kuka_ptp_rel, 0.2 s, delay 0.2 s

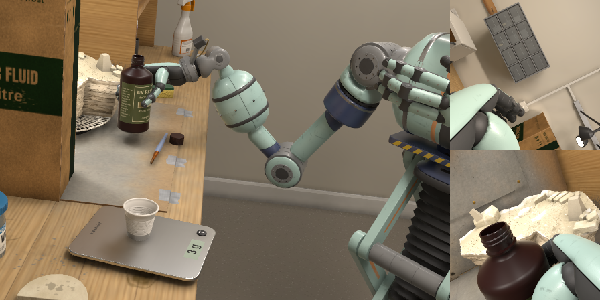R joints 5 24 60 122 31 -83 57, 402 -634 108, 82 15 -56, 18 -98 -1, 62, tips 16 7 124, 21 83 125, 3 85 125, -13 85 122. L joints 51 39 -20 123 86 -43 95, 475 61 397, -20 -97 17, -98 20 4, 96, tips 15 12 123, 21 -106 124, 4 -106 125, -13 -107 122. Torso joints 342. Camera 1258 432 589, -69 -61 -39, -70 70 13

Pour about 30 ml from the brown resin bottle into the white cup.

R: PTP_REL {A1 -0.01, A2 -0.01, A3 0.01, A4 0.09, A5 0.00, A6 -0.05, A7 0.03}
R: GRIP(46.6)
L: PTP_REL {A1 -0.05, A2 0.05, A3 0.07, A4 0.04, A5 0.07, A6 0.01, A7 -0.03}
